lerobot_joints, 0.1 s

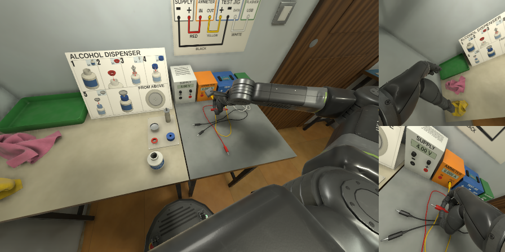R joints 93 78 -98 124 49 -66 81, 452 -338 68, 4 10 -99, 93 -37 0, 0, tips 17 36 105, 19 55 108, 7 45 63, -10 43 56, -22 42 51. L joints 122 52 -55 77 77 -115 20, 460 383 480, 0 0 -100, -100 0 0, 96, tips 15 12 123, 21 -106 124, 4 -106 125, -13 -107 122, -28 -104 102. Torso joints 251. Base. Head -24 48. Camera 101 -32 512, 55 -27 -79, -40 -92 3
{"right_j1.pos": 93.4, "right_j2.pos": 77.5, "right_j3.pos": -98.4, "right_j4.pos": 124.4, "right_j5.pos": 48.9, "right_j6.pos": -66.3, "right_j7.pos": 80.7, "right_grip.pos": 0, "right_thumb_x.pos": 17.0, "right_thumb_y.pos": 36.1, "right_thumb_z.pos": 105.1, "right_index_x.pos": 19.1, "right_index_y.pos": 55.5, "right_index_z.pos": 107.5, "right_middle_x.pos": 6.6, "right_middle_y.pos": 44.9, "right_middle_z.pos": 62.8, "right_ring_x.pos": -10.0, "right_ring_y.pos": 42.9, "right_ring_z.pos": 55.7, "right_little_x.pos": -22.0, "right_little_y.pos": 42.1, "right_little_z.pos": 51.0, "left_j1.pos": 121.9, "left_j2.pos": 52.4, "left_j3.pos": -55.0, "left_j4.pos": 76.5, "left_j5.pos": 77.0, "left_j6.pos": -114.8, "left_j7.pos": 19.6, "left_grip.pos": 100, "left_thumb_x.pos": 15.0, "left_thumb_y.pos": 12.0, "left_thumb_z.pos": 123.1, "left_index_x.pos": 21.1, "left_index_y.pos": -105.7, "left_index_z.pos": 124.2, "left_middle_x.pos": 4.0, "left_middle_y.pos": -106.2, "left_middle_z.pos": 125.3, "left_ring_x.pos": -12.6, "left_ring_y.pos": -106.9, "left_ring_z.pos": 121.5, "left_little_x.pos": -28.1, "left_little_y.pos": -104.4, "left_little_z.pos": 102.2, "t1.pos": 250.5, "forward.pos": 0.0, "left.pos": 0.0, "turn_left.pos": 0.0, "pan.pos": -23.7, "tilt.pos": 48.0}

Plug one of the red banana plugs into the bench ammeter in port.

{"right_j1.pos": 91.6, "right_j2.pos": 70.1, "right_j3.pos": -97.0, "right_j4.pos": 122.1, "right_j5.pos": 46.1, "right_j6.pos": -79.2, "right_j7.pos": 98.4, "right_grip.pos": 0, "right_thumb_x.pos": 19.7, "right_thumb_y.pos": 55.1, "right_thumb_z.pos": 93.1, "right_index_x.pos": 23.0, "right_index_y.pos": 35.6, "right_index_z.pos": 92.5, "right_middle_x.pos": 6.7, "right_middle_y.pos": 44.9, "right_middle_z.pos": 62.7, "right_ring_x.pos": -10.3, "right_ring_y.pos": 42.3, "right_ring_z.pos": 55.9, "right_little_x.pos": -21.3, "right_little_y.pos": 41.3, "right_little_z.pos": 51.0, "left_j1.pos": 121.9, "left_j2.pos": 52.4, "left_j3.pos": -55.0, "left_j4.pos": 76.5, "left_j5.pos": 77.1, "left_j6.pos": -114.8, "left_j7.pos": 19.6, "left_grip.pos": 100, "left_thumb_x.pos": 15.0, "left_thumb_y.pos": 12.0, "left_thumb_z.pos": 123.1, "left_index_x.pos": 21.1, "left_index_y.pos": -105.7, "left_index_z.pos": 124.2, "left_middle_x.pos": 4.0, "left_middle_y.pos": -106.2, "left_middle_z.pos": 125.3, "left_ring_x.pos": -12.6, "left_ring_y.pos": -106.9, "left_ring_z.pos": 121.5, "left_little_x.pos": -28.2, "left_little_y.pos": -104.4, "left_little_z.pos": 102.2, "t1.pos": 250.6, "forward.pos": 0.1, "left.pos": 0.0, "turn_left.pos": 0.0, "pan.pos": -23.7, "tilt.pos": 48.0}
